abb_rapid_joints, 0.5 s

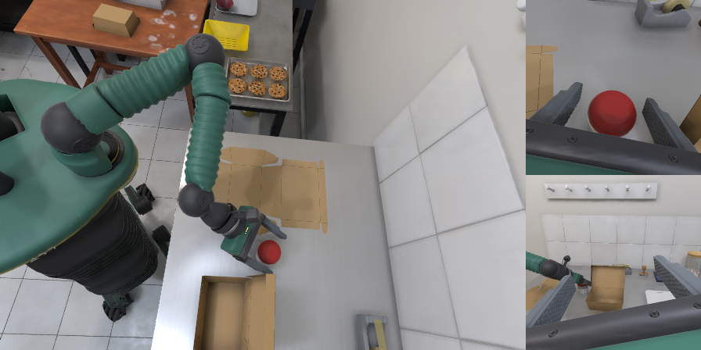R joints 105 96 134 144 -37 35 150, 352 -122 1287, 55 83 -7, 82 -53 23, 110. L joints 91 76 81 136 41 -67 92, 509 420 967, 67 38 -64, 49 -87 -1, 86. Torso joints 647. Base. Camera 518 266 1679, -25 33 -91, 60 79 12
T_ROB_R: MoveAbsJ [105.1,95.8,133.5,144.0,-36.8,34.5,150.1], vmax, fine, tool0;
T_ROB_R: g_MoveTo 110.0;
T_ROB_L: MoveAbsJ [90.6,75.7,81.5,135.6,41.0,-66.7,91.7], vmax, fine, tool0;
T_ROB_L: g_MoveTo 85.6;
Set_torso [646.6];
Set_base [0.0,0.0,0.0];

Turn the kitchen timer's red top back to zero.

T_ROB_R: MoveAbsJ [105.2,95.9,133.3,144.1,-36.9,34.4,150.0], vmax, fine, tool0;
T_ROB_L: MoveAbsJ [103.2,67.6,98.0,144.1,58.4,-61.2,82.9], vmax, fine, tool0;
Set_base [-0.1,0.1,0.0];
